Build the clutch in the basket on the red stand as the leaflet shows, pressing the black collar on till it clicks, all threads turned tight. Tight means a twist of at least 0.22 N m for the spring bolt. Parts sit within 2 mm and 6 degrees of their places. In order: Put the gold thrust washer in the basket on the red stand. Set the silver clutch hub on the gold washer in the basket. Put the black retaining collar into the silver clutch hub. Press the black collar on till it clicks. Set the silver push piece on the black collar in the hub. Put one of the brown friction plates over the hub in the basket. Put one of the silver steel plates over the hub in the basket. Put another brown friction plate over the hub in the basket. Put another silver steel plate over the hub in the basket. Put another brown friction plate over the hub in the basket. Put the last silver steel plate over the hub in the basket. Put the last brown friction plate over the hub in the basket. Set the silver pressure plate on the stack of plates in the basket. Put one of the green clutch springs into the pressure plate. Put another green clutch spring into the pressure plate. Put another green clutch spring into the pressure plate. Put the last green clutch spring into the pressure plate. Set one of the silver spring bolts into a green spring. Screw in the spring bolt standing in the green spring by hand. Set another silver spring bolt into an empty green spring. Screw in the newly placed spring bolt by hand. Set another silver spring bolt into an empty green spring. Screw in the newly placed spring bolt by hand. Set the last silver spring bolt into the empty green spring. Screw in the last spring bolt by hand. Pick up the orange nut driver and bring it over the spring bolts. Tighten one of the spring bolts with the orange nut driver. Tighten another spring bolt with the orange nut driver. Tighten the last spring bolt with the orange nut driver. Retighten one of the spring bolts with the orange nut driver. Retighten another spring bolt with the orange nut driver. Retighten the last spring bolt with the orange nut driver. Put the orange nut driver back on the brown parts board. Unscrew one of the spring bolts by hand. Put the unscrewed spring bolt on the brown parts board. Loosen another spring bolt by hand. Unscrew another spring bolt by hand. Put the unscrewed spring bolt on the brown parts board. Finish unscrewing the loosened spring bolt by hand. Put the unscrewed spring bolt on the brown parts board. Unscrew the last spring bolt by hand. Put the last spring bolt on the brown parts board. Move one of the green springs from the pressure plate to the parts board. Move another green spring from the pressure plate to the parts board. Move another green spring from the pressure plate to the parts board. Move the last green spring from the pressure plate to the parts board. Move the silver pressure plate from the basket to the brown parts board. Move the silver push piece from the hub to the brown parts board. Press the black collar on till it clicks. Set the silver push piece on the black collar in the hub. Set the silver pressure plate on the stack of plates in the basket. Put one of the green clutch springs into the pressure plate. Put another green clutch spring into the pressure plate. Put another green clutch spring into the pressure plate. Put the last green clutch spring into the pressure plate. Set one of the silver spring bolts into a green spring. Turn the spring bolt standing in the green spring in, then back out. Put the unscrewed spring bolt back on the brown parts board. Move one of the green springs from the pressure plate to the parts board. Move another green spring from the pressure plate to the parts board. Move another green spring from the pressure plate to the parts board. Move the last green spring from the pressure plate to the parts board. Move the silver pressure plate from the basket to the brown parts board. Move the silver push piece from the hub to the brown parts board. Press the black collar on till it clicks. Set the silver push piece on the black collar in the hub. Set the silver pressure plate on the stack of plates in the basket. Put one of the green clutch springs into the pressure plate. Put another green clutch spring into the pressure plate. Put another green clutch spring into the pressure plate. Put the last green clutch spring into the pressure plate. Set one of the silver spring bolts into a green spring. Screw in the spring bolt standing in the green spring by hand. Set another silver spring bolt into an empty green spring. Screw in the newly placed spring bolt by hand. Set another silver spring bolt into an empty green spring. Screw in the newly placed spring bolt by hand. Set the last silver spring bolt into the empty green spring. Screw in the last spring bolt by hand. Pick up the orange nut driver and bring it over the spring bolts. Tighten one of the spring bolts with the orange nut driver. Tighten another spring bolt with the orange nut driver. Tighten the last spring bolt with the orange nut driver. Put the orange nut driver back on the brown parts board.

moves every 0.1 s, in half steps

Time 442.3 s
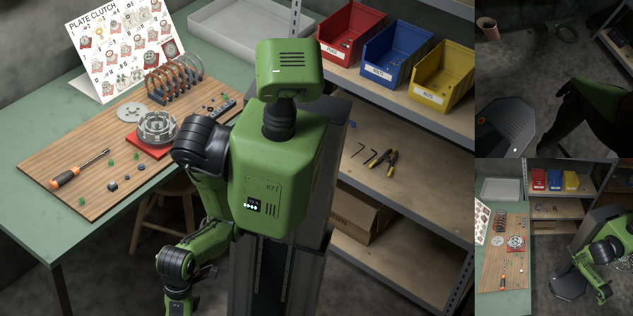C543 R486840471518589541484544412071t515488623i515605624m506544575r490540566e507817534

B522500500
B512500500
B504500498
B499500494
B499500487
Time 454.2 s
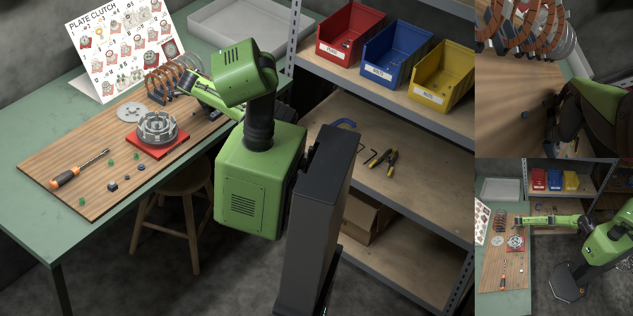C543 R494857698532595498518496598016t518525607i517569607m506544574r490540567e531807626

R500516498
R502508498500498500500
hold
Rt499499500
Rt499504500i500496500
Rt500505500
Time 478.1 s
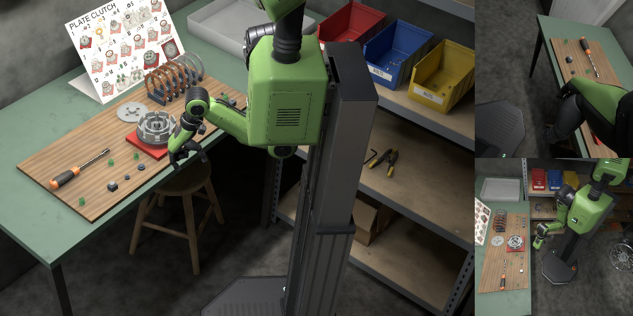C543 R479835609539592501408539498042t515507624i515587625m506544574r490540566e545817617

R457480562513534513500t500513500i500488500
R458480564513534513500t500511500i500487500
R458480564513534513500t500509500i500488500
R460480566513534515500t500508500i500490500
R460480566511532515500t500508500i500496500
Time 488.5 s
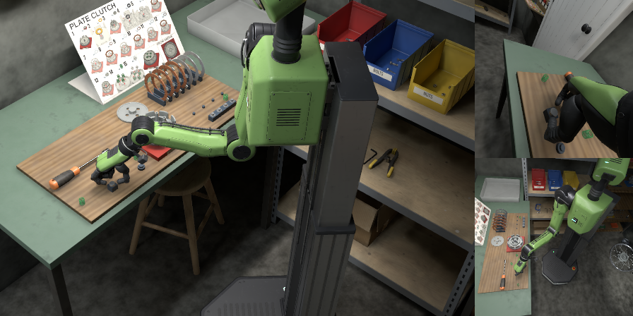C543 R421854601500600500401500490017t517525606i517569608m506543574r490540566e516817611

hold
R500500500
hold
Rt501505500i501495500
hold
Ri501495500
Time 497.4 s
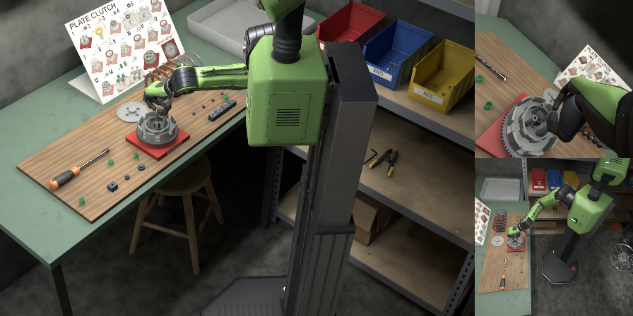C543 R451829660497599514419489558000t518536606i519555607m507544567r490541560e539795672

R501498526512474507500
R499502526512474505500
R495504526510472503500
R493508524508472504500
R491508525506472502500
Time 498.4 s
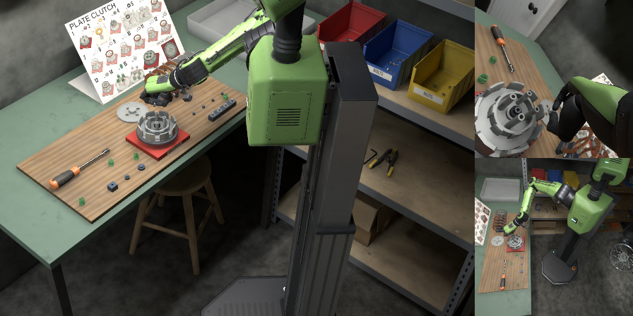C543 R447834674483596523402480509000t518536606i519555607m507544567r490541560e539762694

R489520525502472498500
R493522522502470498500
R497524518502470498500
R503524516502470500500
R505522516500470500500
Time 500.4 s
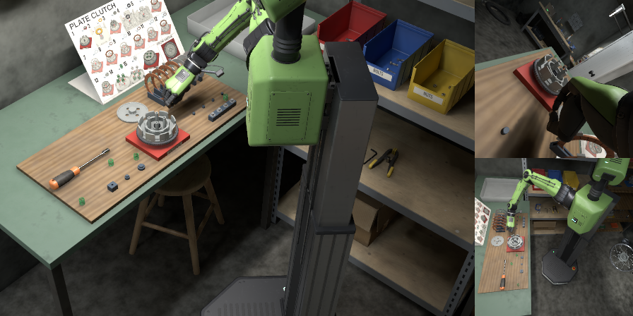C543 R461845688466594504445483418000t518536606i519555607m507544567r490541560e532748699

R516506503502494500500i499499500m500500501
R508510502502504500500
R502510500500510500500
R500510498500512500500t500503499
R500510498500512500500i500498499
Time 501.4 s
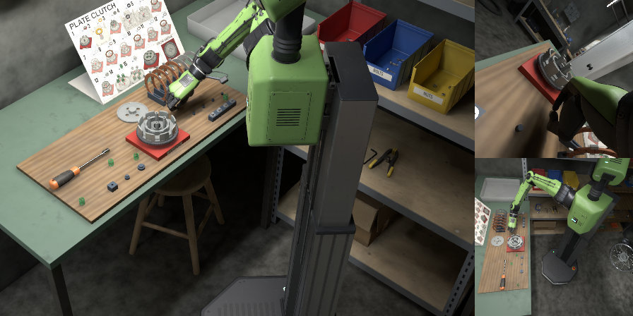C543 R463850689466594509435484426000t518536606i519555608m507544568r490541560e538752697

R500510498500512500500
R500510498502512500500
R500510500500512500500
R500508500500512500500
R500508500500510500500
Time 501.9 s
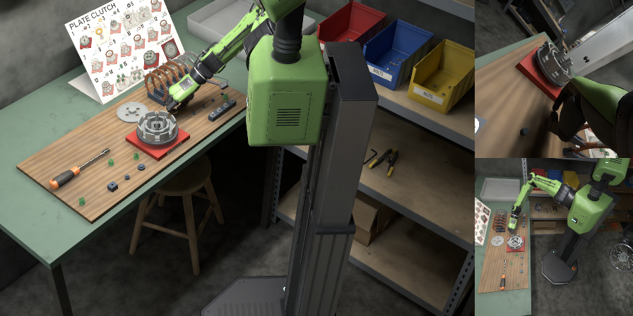C543 R463853689468594513428484433000t518536606i519555608m507544568r490541560e541756696

R500508498500510500500
R500510500500512502500
R498510500500512502500
R500510500502512500500
R500508498500512500500
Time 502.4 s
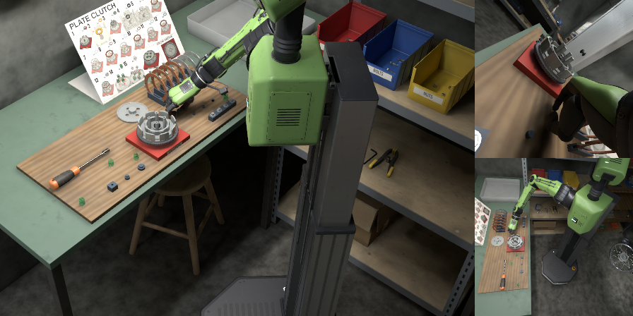C543 R463855689469594516421484440000t518536606i519555608m507544568r490541560e544760695

R500508500500510500500
R500506500500506500500
hold
Ri501496498
Rm500500499
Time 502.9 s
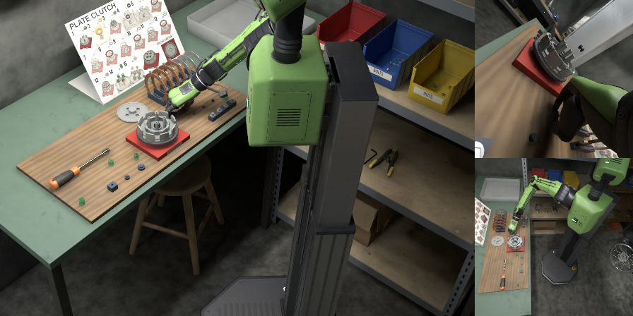C543 R463856688470594517419484444000t517536606i519556608m507544568r490541560e545761694

Rt501503499i501495498r500501499
Rm500500498r500501498
hold
Rm500501498
Ri501496498r500500499
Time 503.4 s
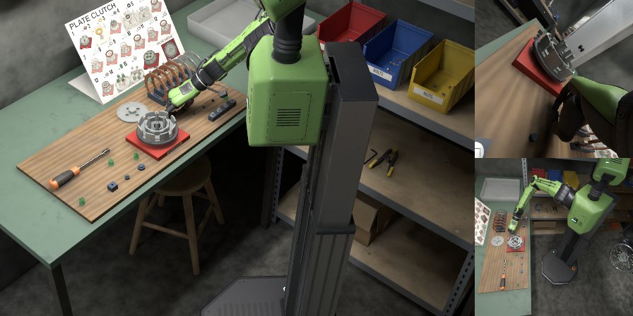C543 R463856688470594517419484444000t518536606i519555608m507545565r490542558e545761694

Rt500501499i500498499m500500499
Rt500499500i500501500m500499501r500500501
Rt500498500i500502500r500500501
Rt500496501i500503500
Rt500495501i499504500
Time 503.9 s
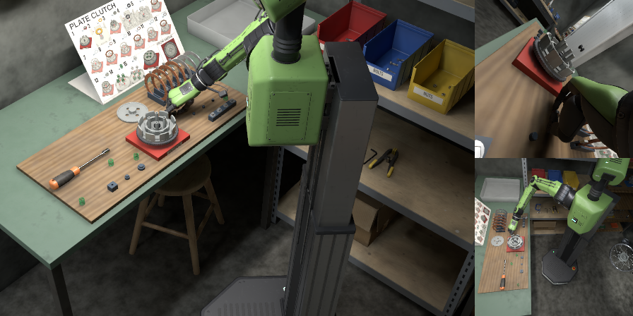C543 R463857689470594517419484444002t518533606i519558608m507544566r490542559e545761694

Rt499491501i498512500m500500503r500499502
Rt499491501i498512500m500500505r500499505
Rt500494501m500500506r500499505
Rt500498500i500503500m500500505r500499505
hold
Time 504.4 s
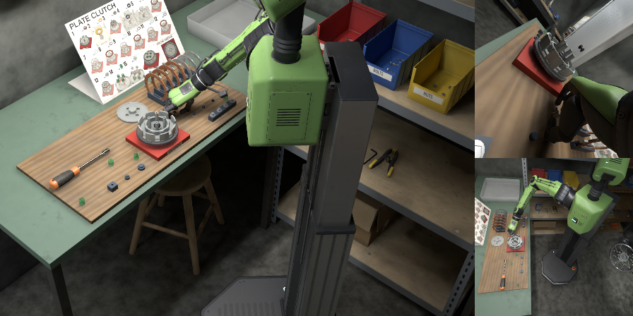C543 R463857689470594517419484444017t517524607i517570608m507544573r490541565e545761694

R500498500500498500500
R500494500500494500500
R500492500500490500500m500500501
R500490500500488500500
R500488500500488500500
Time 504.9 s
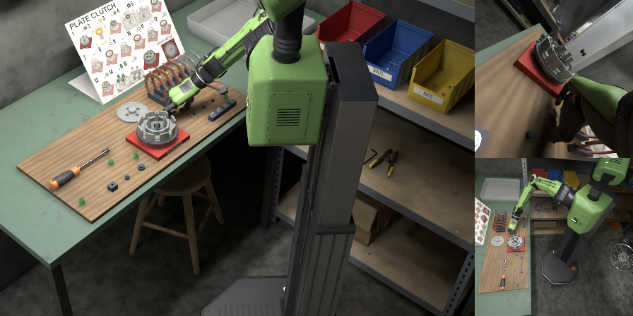C543 R463855689469594515423484439017t517524607i517570608m507544574r490540566e543759695

R502488500500486500500
R502488500500486500500
R502488500500486500500
R500488500500486500500
R500488500500486500500
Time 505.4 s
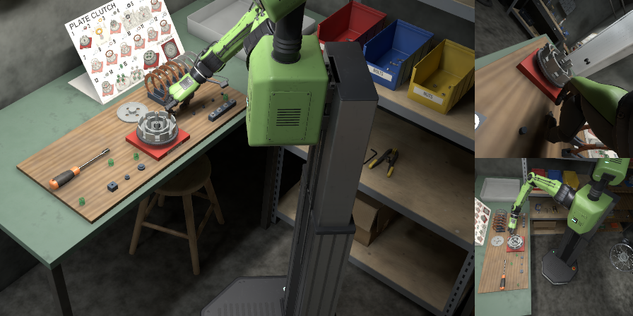C543 R463852688467594511431484429017t517524607i517570608m507544574r490540566e540755697

R500488500500488500500
R500488500500488500500
R500488498500486500500
R500486498500486500500
R502488500500486500500
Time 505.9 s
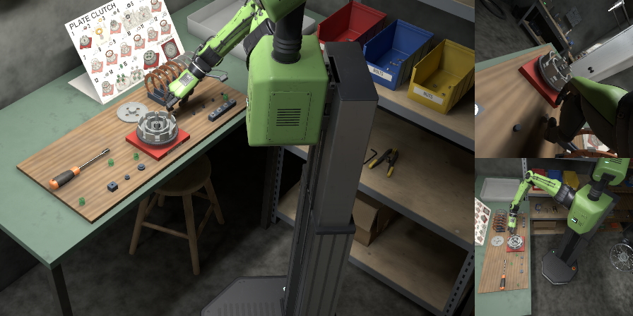C543 R463849688466594507440484422017t517524607i517570608m507544574r490540566e536751698

R502488500500486500500
R502488500500486500500
R500488500500488500500
R500488500500488500500
R500490498500490500500
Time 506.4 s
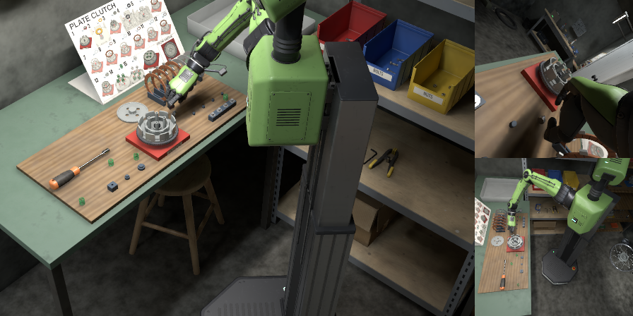C543 R463846688465594503450484415017t517524607i517570608m507544574r490540566e533748699

R500492498500492500500
hold
hold
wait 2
R500494500500498498500
R500488502498492498500
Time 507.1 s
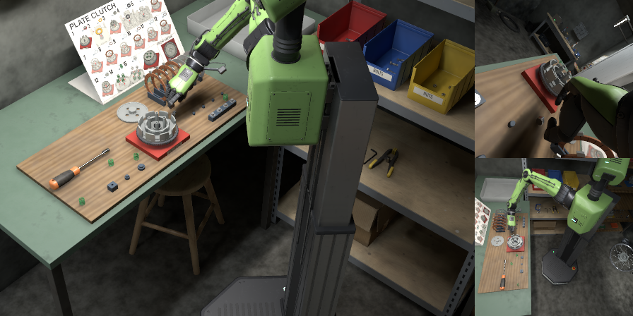C543 R463845688465594502452484414017t517524607i517570608m507544574r490540566e531746699

R498476502494486496500
R496468502492480494500
R496460502490476493500
R498460502490476493500
R500468500492482492500
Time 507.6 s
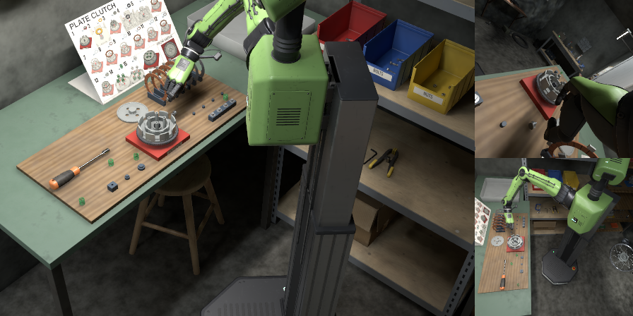C543 R463837688470595490466480408017t517524607i517570608m507544574r490540566e523740699

R500480500494488494500
R500490500
R500496500
hold
hold
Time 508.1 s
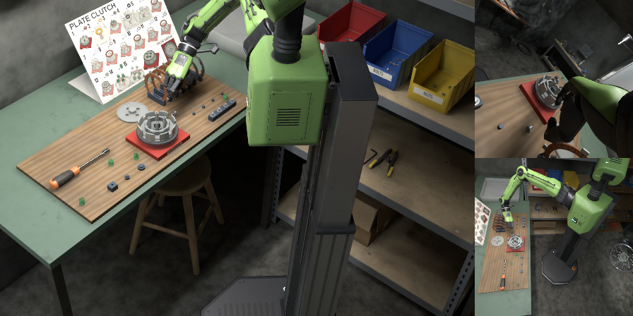C543 R463834688473595486471478407017t517524607i517570608m507544574r490540566e520738699

hold
hold
Rt500499501i499501502
Rt501494508i498508510
Rt500482516i497521516
Rt500471515i499528513
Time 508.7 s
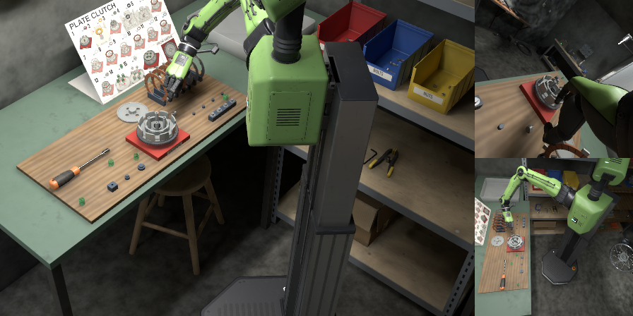C543 R463834688473595486471478407037t518513619i514586623m507544574r490540566e520738699

Rt501472508i501522505
Rt499481501i501513500
Rt498492499i501506499
Ri500503499
hold
Rt499499500
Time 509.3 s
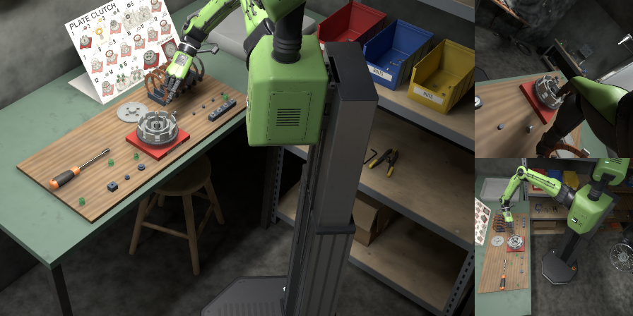C543 R463834688473595486470478407071t516488623i515605624m507544574r490540566e520738699

Ri500501500 B500500498
B500500486
B500500468
R504500502 B500500451
B500500442
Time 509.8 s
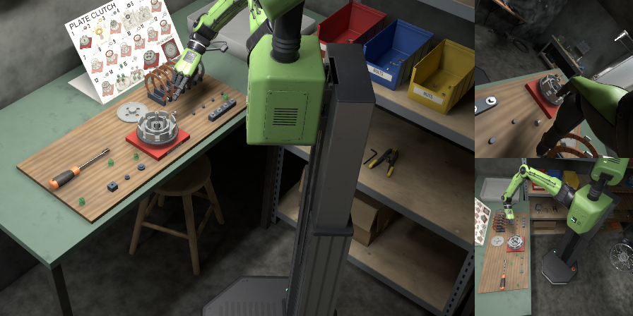C543 R472834695472595488464478410072t515487623i515606624m507544574r490540566e530738701

R504500502 B500500444
B500500455
B500500474
hold
R494500496
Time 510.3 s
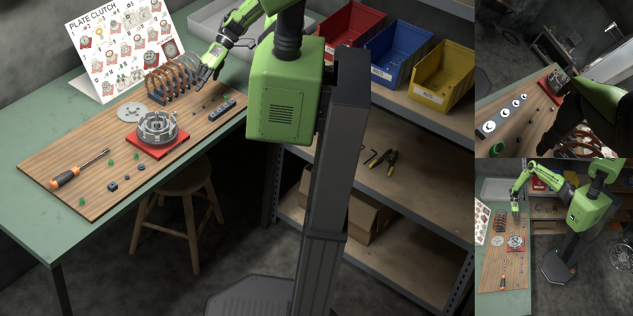C543 R489834704471595492452478415072t515487623i515606624m507544574r490540566e548738703

R496500498
hold
hold
hold
R498500498498504500500t500510502i500492502
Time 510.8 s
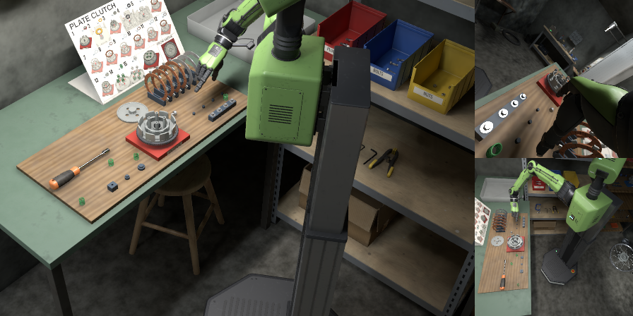C543 R488834704471595492452478415072t515487623i515606624m507544574r490540566e547738703

R496500496494510498500t500514502i500488502
R496500492488518497500t500514501i500488501
R493502488484526495500i500489500
R493504486480530495500i499489500
R491506486480532495500i499489500
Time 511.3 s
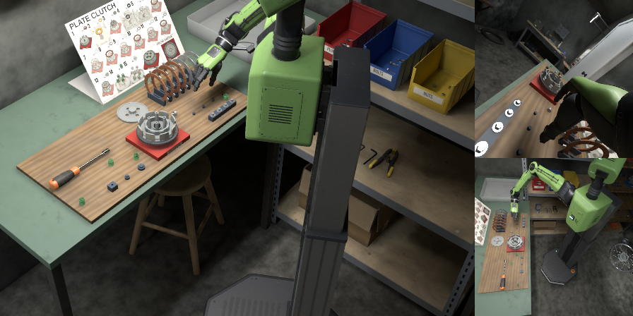C543 R487834702472595486437471428046t515505626i515587626m507544574r490540566e552742702

R489506489478532495500t500502498i500489500
R487506489478532495500t500509500i500489500
R487508491478532495500t500511500i500488500
R487510491478532493500t500511500i500487500
R487510491478532493500t500509500i501486500
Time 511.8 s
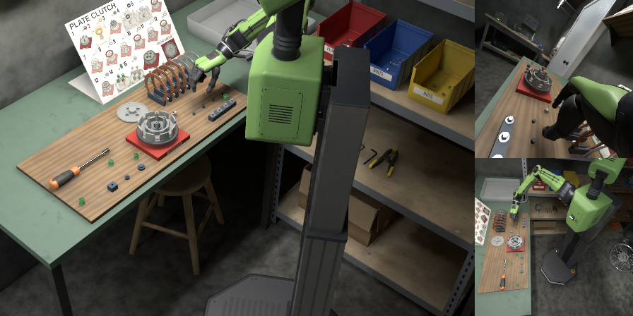C543 R484836699471593476419463455027t515514625i515569626m507544574r490540566e558749700

R487512491476532495500t500510500i501487500
R488512493476532495500t500511500i501493500
R488512493476532495500t500512500i500496500
R486512493478532495500t500512500
R486514493478532495500t500502499i500497499
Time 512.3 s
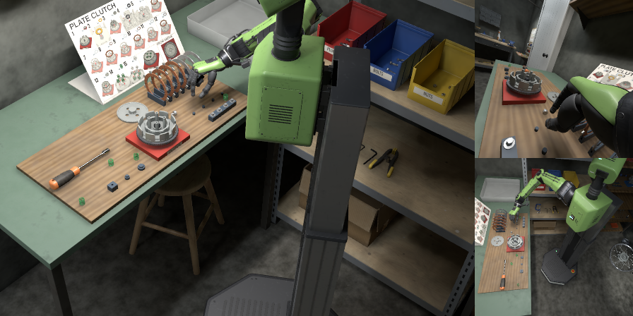C543 R481839696467588465409461489005t515531625i516557626m507544574r490540566e564757696

R486514493476530495500t500506498i501493497m500500498r500500499
R486516495476530495500t500502499i500499499m499500500r500500501
R484516497476530495500t501507499i501496499m500500499r500500499
R484516495476532495500t501510498i501493498m500500497r500500497
R486516495476532493500t501512496i502489495r500500497
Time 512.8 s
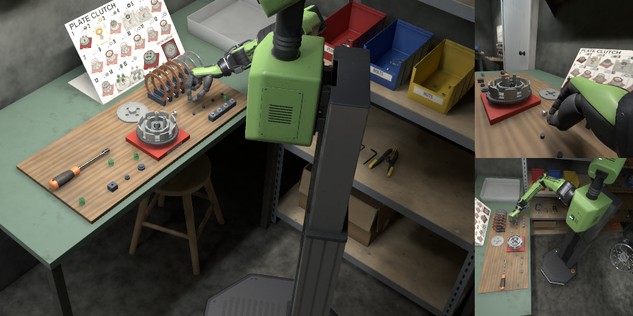C543 R476843695460581456408467522000t516538623i517551624m506544573r490540564e568766691

R486516495476530495500i502492496m500500497r500500497
R486516495476530495500t499498502i499507502m500500503r500500503
R486518495474532495500t499498501i499503501m500500503r500500503
R486516495474532495500t500499500i499501500m500500501r500500501
R486516495476530495500t500499501i499503501m500500501r500500501
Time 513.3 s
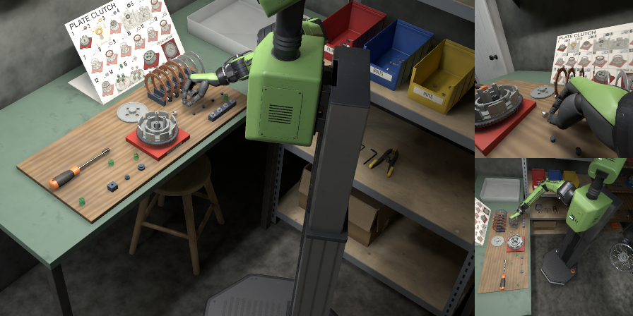C543 R473847693451572451417480553000t515538624i517553624m506544573r490540565e570774686

R486516497476530495500t500499501
R486516497476530495500
R486514499476530497500m500500501
R486512499480526497500
R488508499484520499500
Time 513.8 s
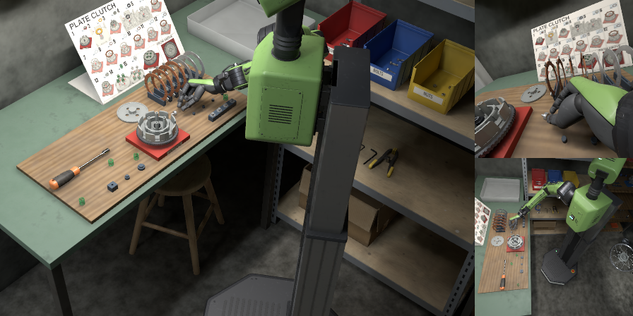C543 R468850692440563450434496575000t515537625i516557626m506543574r490540566e571780682

R492506498490514499500
hold
hold
hold
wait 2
R498506500500504500500
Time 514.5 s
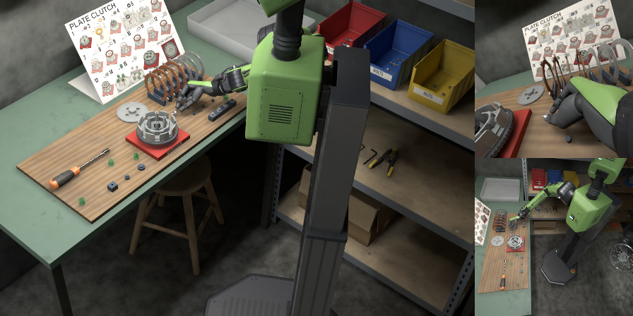C543 R467851692437561451438500579000t515537625i516557626m506543574r490540566e571782680

R498514498500506500500
R496516496500508500500
R494512494500506500500
R492504496500504500500
R494500496
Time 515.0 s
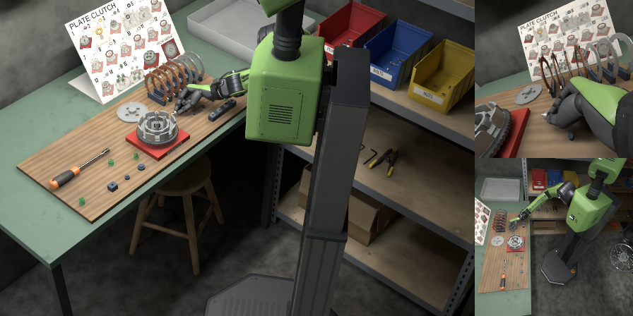C543 R466853692435561455443500582000t515537625i516557626m506543574r490540566e570786677

R494496494
R494494494
R492494496
R494494496
R494494494500500500500
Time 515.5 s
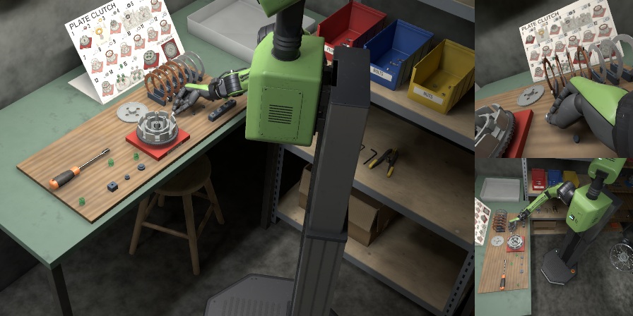C543 R464852691435561455443500582000t515537625i516557626m506543574r490540566e570786677

R496494496
R496496498
hold
R502498502
R506496504500498500500
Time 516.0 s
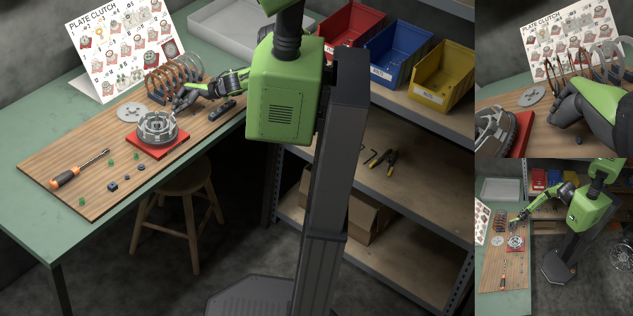C543 R464851691435561454443500582000t515537625i516557626m506543574r490540566e570786677

R508494506500496500500
R508494506500496500500t500496500i500504500
Rt500488500i499512500
hold
hold
